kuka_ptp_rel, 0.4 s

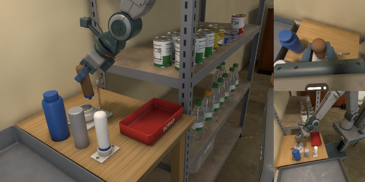R joints -13 32 -5 113 5 -12 -10, 681 81 170, 73 6 -68, 18 -98 11, 32. Torso joints 577. Base. Camera 207 571 418, 45 -78 -43, -88 -48 -6

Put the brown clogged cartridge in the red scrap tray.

PTP_REL {A1 -24.97, A2 2.92, A3 -25.72, A4 3.55, A5 0.96, A6 9.41, A7 -13.78}
GRIP(22.1)
